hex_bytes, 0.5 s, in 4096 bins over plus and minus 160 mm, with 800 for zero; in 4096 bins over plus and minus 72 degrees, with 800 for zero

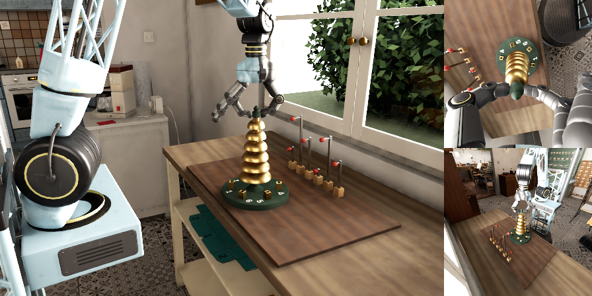R 95 256 998, 1 100 0, -100 1 -6, 21, tips 0 -26 157, 30 119 162, 0 18 159, -30 119 162. Base. Camera 529, -1 33 94, 100 2 0

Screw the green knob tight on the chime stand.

7F27FA7FC7FB804D27F648008117FD80075986E8007F37FE80075C86C800800800
